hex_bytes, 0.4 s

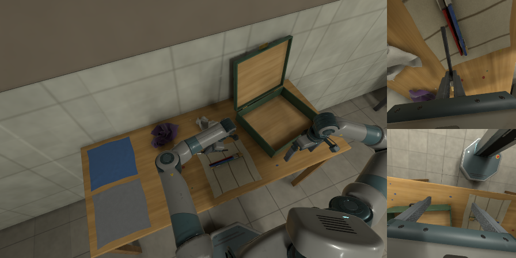R 475 919 434, 0 100 0, -93 0 -36, 128. L 33 1069 531, -38 93 -4, 9 -1 -100, 10. Base. Camera 1168, -3 84 54, 100 4 0

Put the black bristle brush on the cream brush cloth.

800800800800800800000B3C91378F71E8185B7F23800800800
